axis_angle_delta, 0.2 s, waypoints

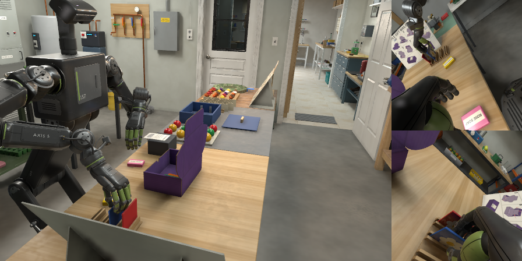R 414 -351 82, -1 -6 -100, 100 -2 -1, 23, tips 15 28 124, 21 66 126, 4 66 125, -12 66 121, -28 69 109. L 256 56 107, 0 0 -100, -19 98 0, 68, tips 15 -5 125, 21 -88 126, 4 -88 125, -12 -89 121, -27 -89 109. Base. Camera 853 -1035 617, -26 90 -34, 96 28 3

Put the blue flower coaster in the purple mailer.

right position: 0.0 0.0 0.1; rotation: -0.04 -0.40 0.92 0.2; gripper: 1.8; thumb: 0.0 0.4 0.0; index: 0.0 -0.6 0.0; middle: 0.0 -0.5 0.0; ring: 0.0 -0.5 0.0; little: 0.0 -0.5 0.0
left position: 0.0 0.0 0.0; gripper: 6.8; thumb: 0.0 0.1 0.0; index: 0.0 0.0 0.0; middle: 0.0 0.0 0.0; ring: 0.0 0.0 0.0; little: -0.1 -0.2 -0.1
base: 0.0 0.0 0.0
